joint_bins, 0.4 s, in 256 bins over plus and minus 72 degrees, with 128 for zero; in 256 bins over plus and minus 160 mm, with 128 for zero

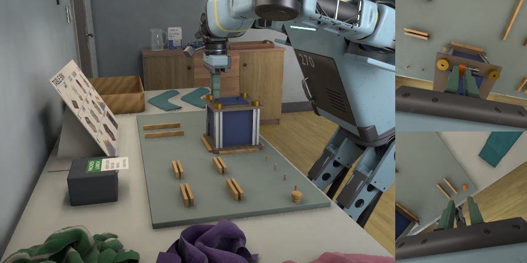R joints 132 86 -101 134 -85 93 -108, 340 -374 198, 1 0 -100, -41 -91 0, 26. L joints 133 16 -107 103 104 -76 83, 444 25 189, 0 0 -100, 1 -100 0, 11. Torso joints 422. Base. Camera 705 1114 449, -17 -93 -32, -98 19 -2

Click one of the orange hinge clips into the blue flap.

128 128 128 128 128 128 128 61 126 128 127 129 126 130 129 0 128 128 128 128
